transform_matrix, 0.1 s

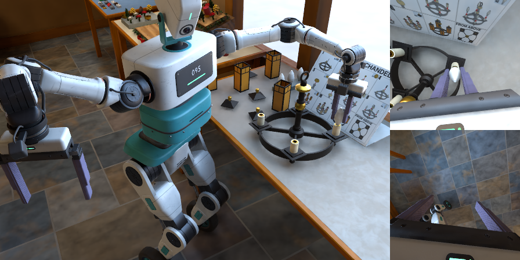R 234 -619 1145, 0 0 -100, -77 -64 0, 128. L 553 366 916, 0 0 -100, 100 -4 0, 33. Base. Camera 836 -841 1701, -52 62 -59, 79 61 -5
right matrix: 0.643 -0.766 0.000 0.234 -0.766 -0.643 0.000 -0.619 0.000 -0.001 -1.000 1.145; gripper: 0.128
left matrix: 0.035 0.999 0.002 0.553 0.999 -0.035 0.002 0.366 0.003 0.002 -1.000 0.916; gripper: 0.033
base: 0.000 0.000 0.000

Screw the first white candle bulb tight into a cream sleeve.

right matrix: 0.643 -0.766 0.000 0.234 -0.766 -0.643 0.001 -0.619 0.000 -0.001 -1.000 1.145
left matrix: 0.489 0.872 0.003 0.553 0.872 -0.489 0.001 0.366 0.003 0.002 -1.000 0.916; gripper: 0.023
